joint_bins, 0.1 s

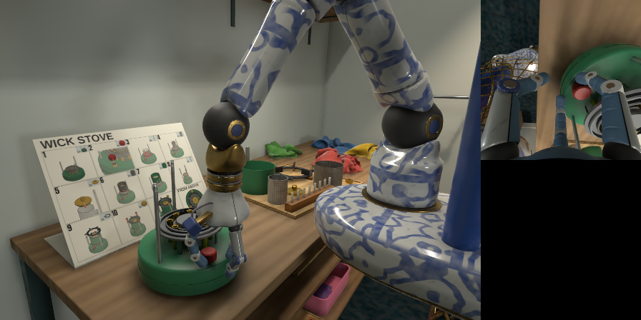R joints -59 32 3 115 -8 32 88, 273 363 76, 6 -1 -100, 94 -33 6, 46, tips 0 -29 146, 27 20 147, -26 15 146. Torso joints 574. Base. Camera -52 717 394, 60 -76 -25, -78 -63 1

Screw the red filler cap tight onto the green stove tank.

129 123 127 138 127 123 127 78 128 128 128 129 127 128 128 128 128 128 128 128 128
